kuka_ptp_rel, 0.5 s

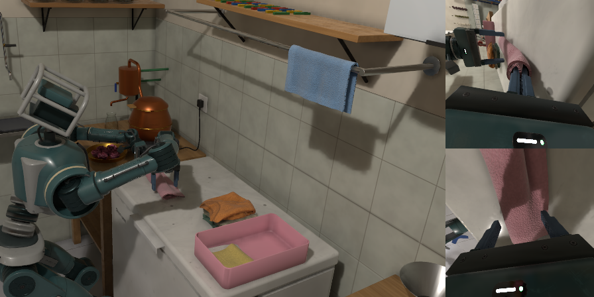R joints 116 20 -111 93 -66 78 -19, 456 -52 34, 0 0 -100, 100 -7 0, 85. L joints 63 59 -66 100 -43 57 -169, 460 126 30, 1 -92 -38, 14 38 -91, 3. Torso joints 248. Base. Camera -279 -1579 927, 51 77 -39, 85 -52 8

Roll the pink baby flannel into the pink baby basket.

R: PTP_REL {A1 -1.07, A2 -0.04, A3 -0.63, A4 0.41, A5 -1.08, A6 -1.18, A7 0.39}
L: GRIP(3.1)
